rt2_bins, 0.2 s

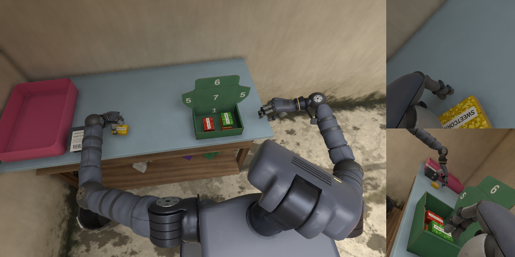R 539 -207 139, 5 49 -87, 9 86 50, 41, tips 15 19 125, 23 75 126, 6 75 126, -9 40 66, -21 39 59. L 590 538 48, -1 0 -100, -100 9 1, 80, tips 15 0 124, 24 -95 127, 6 -96 126, -10 -40 66, -21 -39 59. Base. Camera -15 152 972, 52 -1 -85, -5 -100 -2

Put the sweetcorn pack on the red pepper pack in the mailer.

0 128 128 128 128 128 128 146 128 128 128 128 128 128 128 128 128 128 128 128 128 128 128 128 128 115 128 128 128 61 128 126 128 128 128 128 128 131 128 128 128 128 128 128 128 128 128 128
